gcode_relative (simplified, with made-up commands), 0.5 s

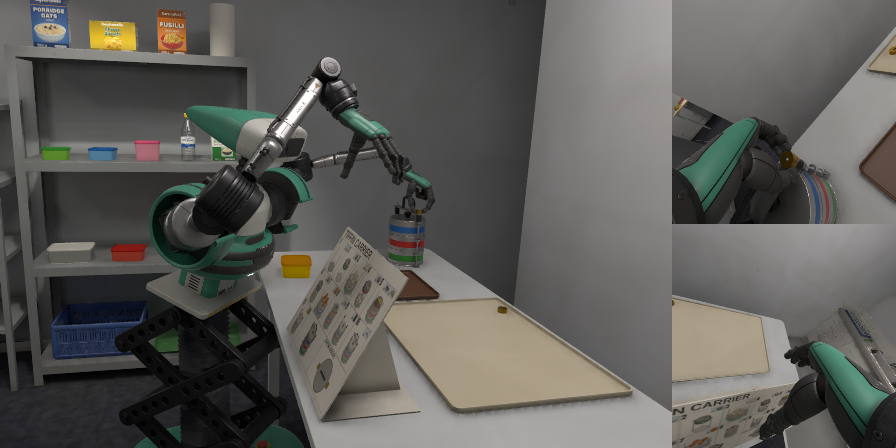R 493 -137 1170, 0 0 -100, 100 0 0, 96, tips 15 -12 123, 21 106 124, 4 106 125, -13 107 122, -28 104 102. L 394 661 963, 0 0 -100, -94 -33 0, 25, tips 17 -28 125, 24 -68 125, 6 -69 125, -10 -41 63, -21 -40 57. Base. Camera 867 -1206 1312, -38 90 -21, 92 39 3

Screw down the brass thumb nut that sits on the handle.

T2 G91 G1 X0.8 Y-1.0 Z-1.0 A0.0 B-0.1 C50.5 S6.6
T2 M100 (thumb) -1.9 -4.9 0.0
T2 M100 (index) 0.1 3.2 0.1
T2 M100 (middle) 0.0 5.6 -0.1
T2 M100 (ring) 0.0 0.0 3.0
T2 M100 (little) -0.3 0.9 3.1
